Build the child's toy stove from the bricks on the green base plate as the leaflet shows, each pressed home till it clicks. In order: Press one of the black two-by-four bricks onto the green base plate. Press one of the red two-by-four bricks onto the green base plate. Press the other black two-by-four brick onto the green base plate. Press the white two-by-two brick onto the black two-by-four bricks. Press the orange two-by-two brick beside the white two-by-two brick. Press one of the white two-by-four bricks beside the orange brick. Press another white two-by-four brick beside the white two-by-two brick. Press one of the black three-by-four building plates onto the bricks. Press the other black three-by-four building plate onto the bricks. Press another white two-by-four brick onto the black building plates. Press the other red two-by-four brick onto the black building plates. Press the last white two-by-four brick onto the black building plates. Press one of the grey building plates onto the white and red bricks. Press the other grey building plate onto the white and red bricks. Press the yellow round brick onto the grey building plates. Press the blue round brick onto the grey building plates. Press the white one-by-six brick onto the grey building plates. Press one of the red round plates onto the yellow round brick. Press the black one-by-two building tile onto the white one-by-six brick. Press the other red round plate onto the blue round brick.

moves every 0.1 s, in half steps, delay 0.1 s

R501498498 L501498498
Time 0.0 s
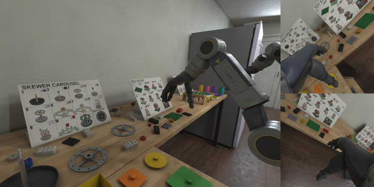C513 R645534433500600500439500579096t515488623i521606624m504606625r487607622l472604602e725527413 L544540384500600500561500421096t515512623i521394624m504394625r487393622l472396602e588548324

R497494495
R491490490
R480494476 L500500498
R466506461
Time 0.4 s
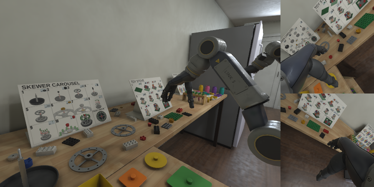C513 R643533431500600500439500579096t515488623i521606624m504606625r487607622l472604602e724527414 L545540384500600500561500421096t515512623i521394624m504394625r487393622l472396602e588548324

R450520446
R439528432e436506517
R433532428e428504517
R433534428e420508509
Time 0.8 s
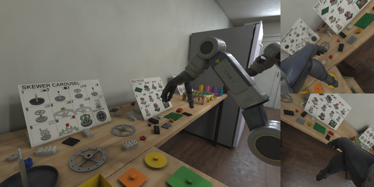C513 R632538419500600500439500579096t515488623i521606624m504606625r487607622l472604602e713527417 L544540384500600500561500421096t515512623i521394624m504394625r487393622l472396602e588548324

R436534429e418510503
R441530434e421506498
R452524448500500500500e437504495
R468516462e457504494
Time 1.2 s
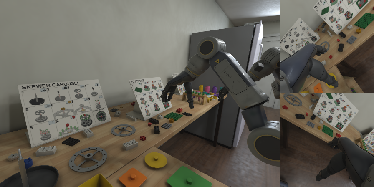C513 R618545404501600500439500579096t515488623i521606624m504606625r487607622l472604602e695529419 L544540384500600500561500421096t515512623i521394624m504394625r487393622l472396602e588548324

R485510479
R496504491
hold
R502498500
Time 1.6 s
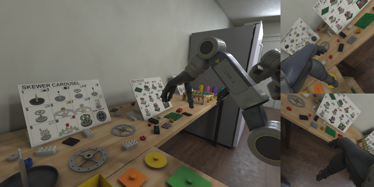C513 R614547400500600500439500579096t515488623i521606624m504606625r487607622l472604602e689530418 L544540384500600500561500421096t515512623i521394624m504394625r487393622l472396602e588548324

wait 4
R501498498
hold
hold
R502498500
B502497502
B505492507
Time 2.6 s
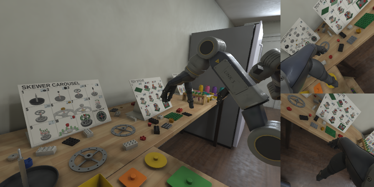C513 R614546401500600500439500579096t515488623i521606624m504606625r487607622l472604602e689530418 L544540384500600500561500421096t515512623i521394624m504394625r487393622l472396602e588548324

B508487511
B510482515
B513476519
B517471523
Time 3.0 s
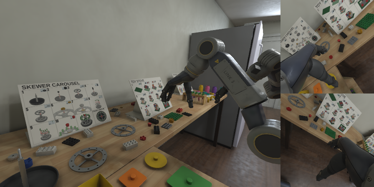C513 R613546405500600500437500577096t515488623i521606624m504606625r487607622l472604602e688530424 L544540386500600500564500423096t515512623i521394624m504394625r487393622l472396602e590548327

B520468526
B522464530
B524460534
B527456537
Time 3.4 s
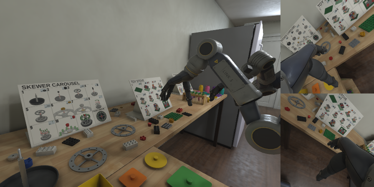C513 R612546416500600500431500572096t515488623i521606624m504606625r487607622l472604602e685530441 L545540392500600500570500428096t515512623i521394624m504394625r487393622l472396602e595548336

B529452539
B531449542
B533447544
R502500500 B535445546
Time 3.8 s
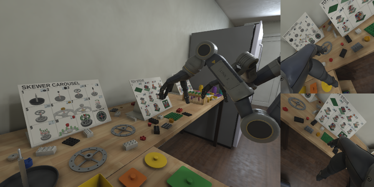C513 R608546431500600500422500563096t515488623i521606624m504606625r487607622l472604602e677530466 L544540399500600500578500437096t515512623i521394624m504394625r487393622l472396602e600548350

B536443548
B537441549
B537440550
B537440550
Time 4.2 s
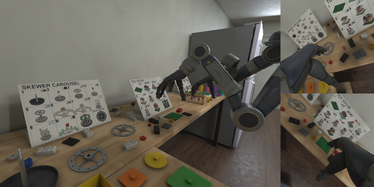C513 R600546450500600500414500551096t515488623i521606624m504606625r487607622l472604602e664530494 L542540409500600500586500449096t515512623i521394624m504394625r487393622l472396602e605548369

B538440550
B538440550
B537441550
B537442549
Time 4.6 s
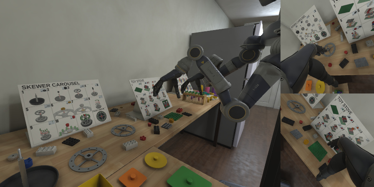C513 R590546468500600500407500536096t515488623i521606624m504606625r487607622l472604602e645530522 L538540418500600500593500464096t515512623i521394624m504394625r487393622l472396602e607548389

B536443548
B534445546
B532448544
B531450541
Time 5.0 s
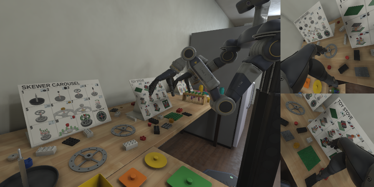C513 R577547484500600500402500522096t515488623i521606624m504606625r487607622l472604602e624530544 L533540427500600500598500478096t515512623i521394624m504394625r487393622l472396602e606548407

B529453539
B527456536
B524460533
B521464530
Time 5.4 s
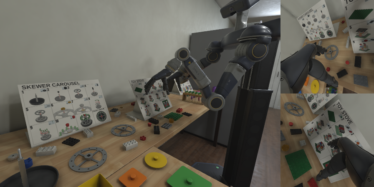C513 R564547495500600500401500510096t515488623i521606624m504606625r487607622l472604602e603530561 L528540433500600500600500490096t515512623i521394624m504394625r487393622l472396602e602548423

B519469526
B516473522
B513478518
B510483514
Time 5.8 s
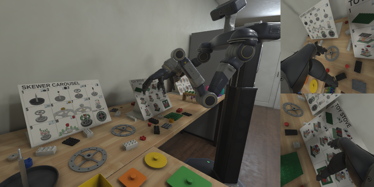C513 R555547502500600500400500502096t515488623i521606624m504606625r487607622l472604602e589530571 L525540437500600500600500498096t515512623i521394624m504394625r487393622l472396602e599548433

B507488510
B504493506
hold
hold
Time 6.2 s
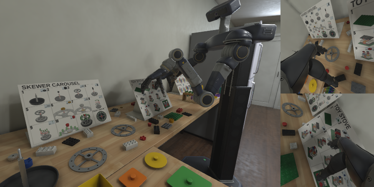C513 R551547504500600500400500498096t515488623i521606624m504606625r487607622l472604602e583530574 L523540438500600500600500502096t515512623i521394624m504394625r487393622l472396602e598548436

hold
hold
Ri501500500r500487501l500497502
Ri502500500m501500500r500460494l502476507
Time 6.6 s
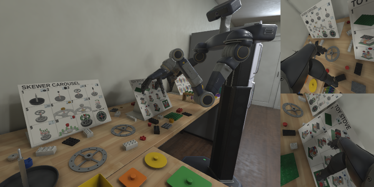C513 R552546503500600500400500498096t515488623i521606624m504606625r487607622l472604602e583530574 L523540438500600500600500502096t515512623i521394624m504394625r487393622l472396602e598548436

Rm502500500r502439468l506444494
Ri502500500m502500500r503449451l507439465
Rr502475452l504461454
Rr501495473l502490464
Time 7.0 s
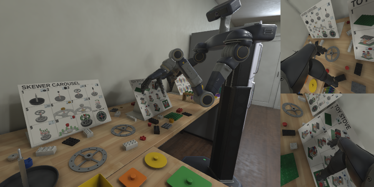C513 R552547504500600500400500498096t515488623i523605624m506606625r489545593l477549597e583530574 L523540438500600500600500502096t515512623i521394624m504394625r487393622l472396602e598548436

Rl500500488
Rt500501501i500497501m500498500l501501495
R499498496500498500500t500510501i500487501m500490500
R497498488500494500500t500511501i500486501m500488500
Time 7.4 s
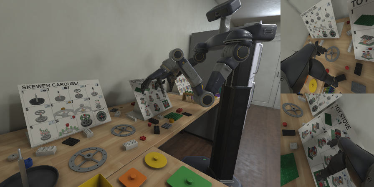C513 R552547504500600500400500498096t515488623i524605625m506606625r490540566l478538562e583530574 L523540438500600500600500502096t515512623i521394624m504394625r487393622l472396602e598548436

R490508474500486500500t500515501i500488500m500488500
R481522457500478500500t500513500i500490499m500488500l500500499
R476538442500472500500t500513500i500489500m500488500
R469548431498470500500t500513500i500488500m500488500e489498480
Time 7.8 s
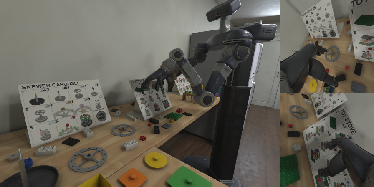C513 R549549498501600501401501488071t515504624i524588625m506591625r490540566l479539560e581529572 L523540438500600500600500502096t515512623i521394624m504394625r487393622l472396602e598548436

R465554424498468500500t500510500i500495500m500488500e486496477
R465554422499466502500t500503500i500495500m500495500e484496469
R467554424499468502500t500502500i500497500m500496500e483498465
R467556424498468500500t499500500i500499500e482496461
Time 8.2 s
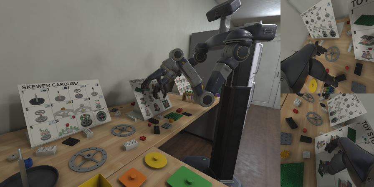C513 R541561481501600501407501464047t515516624i524578625m506577625r490540566l479539560e578529566 L523540438500600500600500502096t515512623i521394624m504394625r487393622l472396602e598548436

R465556424498468500500t500508499i500496499m500495499r500500498l500500499e483492455
R465554424499470502500t500500499i500499500m500499500r500501500l501500500e482490449
R469554429499472502500t501506499i500496500m500497499r500500499l500500499
R472552437498474500500t500498501i500501501m500501501r500500501l500500501
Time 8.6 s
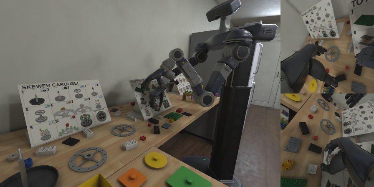C513 R533573464501600501418501443039t515520624i524574625m506574625r490540565l479539559e573527556 L523540438500600500600500502096t515512623i521394624m504394625r487393622l472396602e598548436

R481546457496480501500t500499501i500501500m500501500
R491536478497490503500
R498522492498496500500
hold
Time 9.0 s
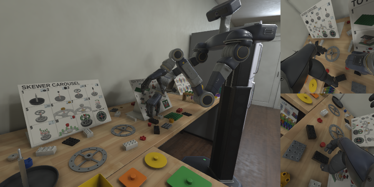C513 R528584454500600501427501432042t515519624i524575625m506575625r490540566l478539560e572526547 L523540438500600500600500502096t515512623i521394624m504394625r487393622l472396602e598548436

hold
hold
R500504502500500502500
R500510502
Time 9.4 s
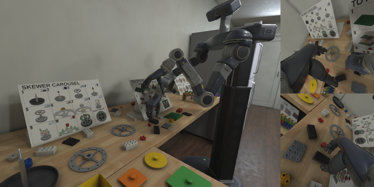C513 R528585454501600500428501431042t515519625i524575625m506575625r490540566l478539560e573527546 L523540438500600500600500502096t515512623i521394624m504394625r487393622l472396602e598548436

R502516501499500502500
R502520501
R502518501
R502514500
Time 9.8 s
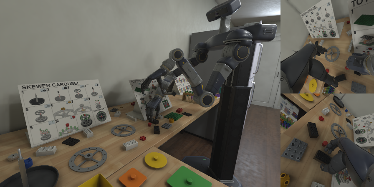C513 R528589454499600500428499431042t515519625i524575625m506575625r490540566l478539560e574528546 L523540438500600500600500502096t515512623i521394624m504394625r487393622l472396602e598548436

hold
R502502501
Rt500505500i500496500m500496500
R502498501
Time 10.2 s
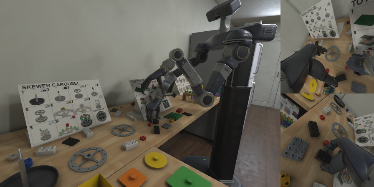C513 R528591454499600500428499431042t515519625i524575625m506575625r490540566l478539560e574529546 L523540438500600500600500502096t515512623i521394624m504394625r487393622l472396602e598548436

Rt500505500i500495500m500496500
Rt500505500i500495500m500496500
Rt500504500m500496500
Rt500505500i500495500m500496500
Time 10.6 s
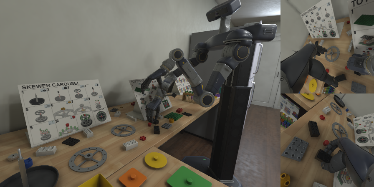C513 R528590454499600500428499431030t515524625i524569625m506570625r490540566l478539560e574529546 L523540438500600500600500502096t515512623i521394624m504394625r487393622l472396602e598548436

Rt500505499i500498500m500498500
Rt501518495i499492498m500493497r500500498l501501498
Rt503529490i498487496m500488495r500500497
Rt503532488i498484495m500485494l501500497
Rt504532488i498483495m499484494r500500497l501500497
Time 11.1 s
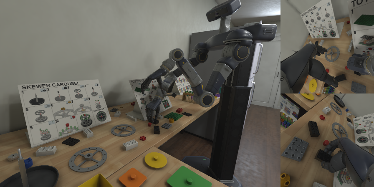C513 R528590454499600500428499431027t515527624i524568625m506568625r490540564l479540558e574529546 L523540438500600500600500502096t515512623i521394624m504394625r487393622l472396602e598548436

Rr500500497
Rr500500497l500500498
Rt504532487r500500497l500500498
hold
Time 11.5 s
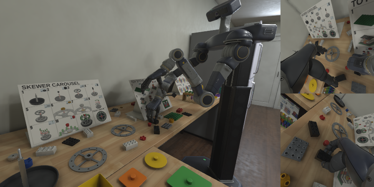C513 R528590454499600500428499431026t515527624i524567625m506568625r490540560l479540555e574529546 L523540438500600500600500502096t515512623i521394624m504394625r487393622l472396602e598548436

R500496502r500501497l500501498
R502482501e490488502
R505468503
R513462509r500501498l500501498
R524460515500498500500
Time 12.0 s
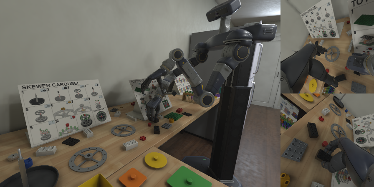C513 R528587454499600500428499431026t515527624i524568626m506568625r490541558l479540553e573527547 L523540438500600500600500502096t515512623i521394624m504394625r487393622l472396602e598548436

R543466525500496500500
R562478536500496498500r499502499
R577488545500496498500e528520557
R584496550500494500500e535522560
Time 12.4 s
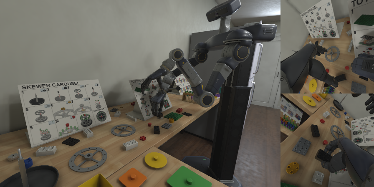C513 R537580459499600499429499429026t515527624i524568626m506568625r490542556l478541551e575529555 L523540438500600500600500502096t515512623i521394624m504394625r487393622l472396602e598548436

R586502549500494500500e543528558
R583508548500494498500e548528554
R571516540500494498500e546522545
R555524532
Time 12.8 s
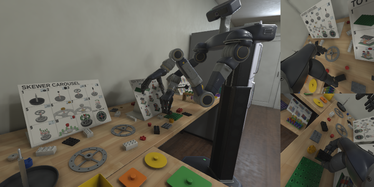C513 R555580470499600498432498427026t515527624i524568626m506568625r490543556l478541551e585535568 L523540438500600500600500502096t515512623i521394624m504394625r487393622l472396602e598548436

R535528518
R518526508501498498500
R507516504
hold
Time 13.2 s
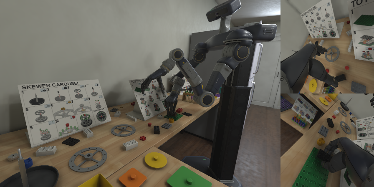C513 R563585475500600498434499425026t515527624i524568626m506568625r490543556l478541551e592539573 L523540438500600500600500502096t515512623i521394624m504394625r487393622l472396602e598548436

hold
hold
hold
R502504500499500502500t503531488i497482494
R502508500
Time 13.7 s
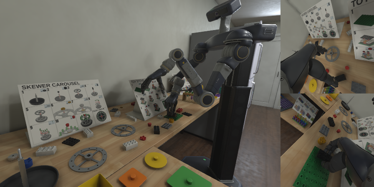C513 R563586475500600498434499425026t515527624i524568626m506568625r490543556l478541551e592539574 L523540438500600500600500502096t515512623i521394624m504394625r487393622l472396602e598548436

R502508501498498500500
R502504501
R502504500
R502504500
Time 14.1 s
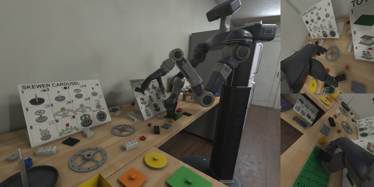C513 R563588475500600497434498425026t515527624i523568625m506568625r490543556l478541551e593539574 L523540438500600500600500502096t515512623i521394624m504394625r487393622l472396602e598548436

R502508500
R502512501
R502516501
R500520502
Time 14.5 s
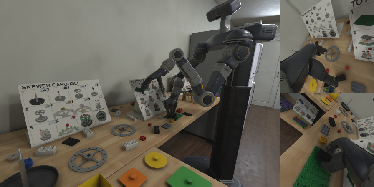C513 R563588475499600497434497425026t515527624i523567625m505567625r490543556l478541551e594540574 L523540438500600500600500502096t515512623i521394624m504394625r487393622l472396602e598548436

R502524501
R502526501
Rt504533487i498484495
hold
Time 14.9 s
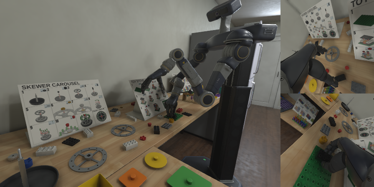C513 R563589475499600496434497425026t515527624i523567625m505567624r490543556l478541551e594540574 L523540438500600500600500502096t515512623i521394624m504394625r487393622l472396602e598548436

hold
R502512501500500500500
R502502501t503525492i499488497m500489496
R502500500t501509498i500496499m500496499
Rt500499500i500501500m500501500
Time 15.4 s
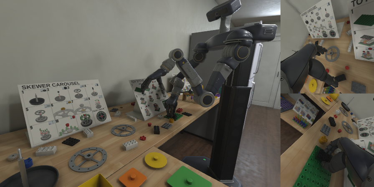C513 R563589475499600496434497425026t515527624i523567625m506567625r490543556l478541551e594540574 L523540438500600500600500502096t515512623i521394624m504394625r487393622l472396602e598548436

R504502501499500502500t500498500i500502500m500502500
Rt500497500i500503500m500503500
R502500500500500500500t500496500i500504500m500504500
Rt500495500i500504500m500505500r500498504l500500503
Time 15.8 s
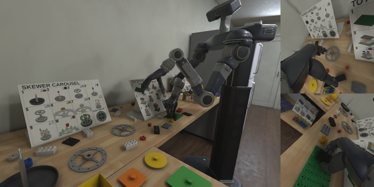C513 R564589475499600496435496425032t515524624i523570625m506570625r490543556l478541551e595540575 L523540438500600500600500502096t515512623i521394624m504394625r487393622l472396602e598548436

Ri500502500m500502500r500499504l500499503
R502496501t500499500m501500500r500498507l501498506
R502482501r500500504l501499503
R500462502t500496500i500504500m501504500r500500504l500500503e482486504
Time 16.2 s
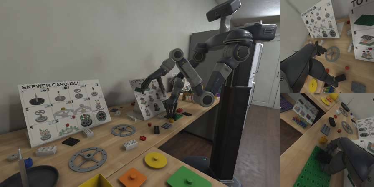C513 R563589475499600496434496425039t515520624i523573625m506573625r490541561l478540556e595540574 L523540438500600500600500502096t515512623i521394624m504394625r487393622l472396602e598548436

R496438507t500487500i500513500m500513500r500500502l500500502e473474508
R487418515500498500500t500483500i500517500m500518500r500500502e468466514
R480410527500496500500r500500502e466458522
R472410538500496500500i500507500m500507500l501500501e470452530
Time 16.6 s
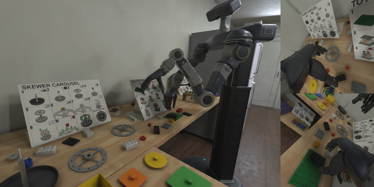C513 R561574477499600496435496424066t515507624i523587626m506587625r490541564l478540558e590535576 L523540438500600500600500502096t515512623i521394624m504394625r487393622l472396602e598548436

R465410543500496500500r500499501e473446533
R464414546500494500500r500499501
R461418551502494500500l500499501
R457422553502494500500
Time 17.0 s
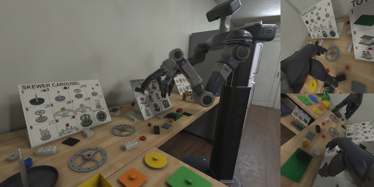C513 R553554487499600496438496422074t515502624i523591626m507591625r490540566l479540559e584524584 L523540438500600500600500502096t515512623i521394624m504394625r487393622l472396602e598548436

R453424554500494500500
R452428557500494500500
R450430557500492500500
R449432560502492500500e497454523
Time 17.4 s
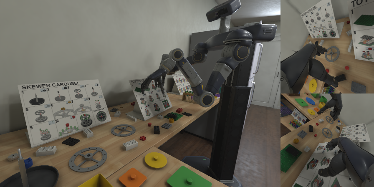C513 R542537500499600496442496419074t515502624i523591626m507591625r490540566l478539560e583513592 L523540438500600500600500502096t515512623i521394624m504394625r487393622l472396602e598548436

R445438561502492500500e496456519
R441442562502492500500e495464512
R437452564500492500500e496470507
R433464565500492500500
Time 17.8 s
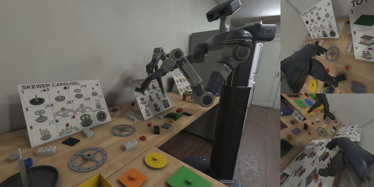C513 R529524514499600497448497415074t515502624i523591626m507591625r490540566l478539560e583504596 L523540438500600500600500502096t515512623i521394624m504394625r487393622l472396602e598548436

R435486563502494500500
R440508558502496500500
R441534555502500501500
R445556554502506501500
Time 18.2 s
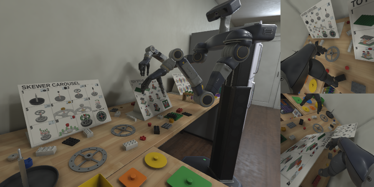C513 R514523528500600498451498413074t515502624i523591626m507591625r490540566l478539560e582501596 L523540438500600500600500502096t515512623i521394624m504394625r487393622l472396602e598548436

R452572550502512501500e505522497
R458578547502514501500
R466584545502516500500
R471588542502520500500
